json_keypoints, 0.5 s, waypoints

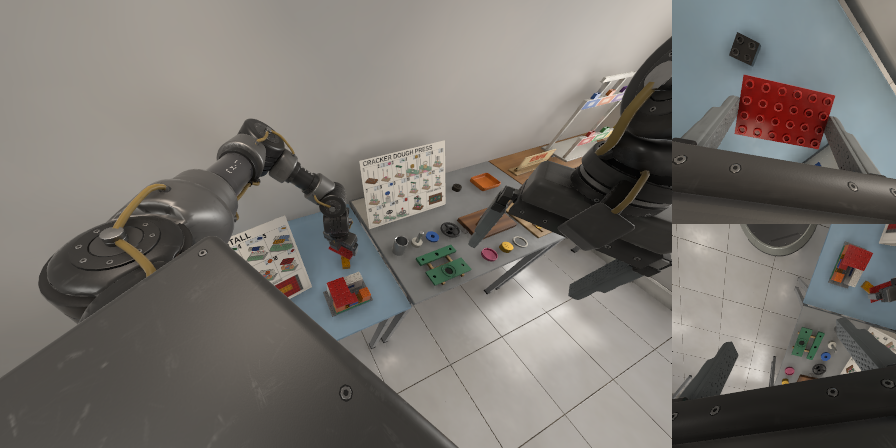R 383 -50 550, 0 0 -100, 0 100 0, 110. L 508 332 88, 24 4 -97, 14 -99 -1, 95. Base. Camera 110 49 806, 50 40 -77, 62 -78 0
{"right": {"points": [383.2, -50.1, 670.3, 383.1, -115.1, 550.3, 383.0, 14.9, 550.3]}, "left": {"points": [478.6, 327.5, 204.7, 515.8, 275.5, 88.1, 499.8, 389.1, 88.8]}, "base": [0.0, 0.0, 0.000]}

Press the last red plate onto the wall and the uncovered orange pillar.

{"right": {"points": [383.1, -50.2, 670.3, 383.0, -115.2, 550.3, 382.9, 14.8, 550.3]}, "left": {"points": [421.3, 256.0, 218.5, 433.9, 199.3, 102.0, 465.2, 295.4, 102.5]}, "base": [0.1, 0.2, 0.000]}
